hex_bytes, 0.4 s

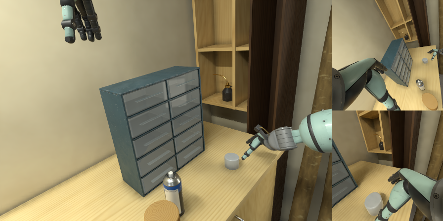R 285 513 723, -55 77 33, 51 0 86, 96, tips 15 -12 123, 21 106 124, 4 106 125, -13 107 122. L -157 -14 406, 0 100 0, -3 0 -100, 96, tips 15 12 123, 21 -106 124, 4 -106 125, -13 -107 122. Camera 618, -5 37 93, 99 13 0

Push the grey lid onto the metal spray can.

8098119BB80080080008080183F80D8007C180D8007C08008007C1800800800800800800800000800800800800800800800800800800800800
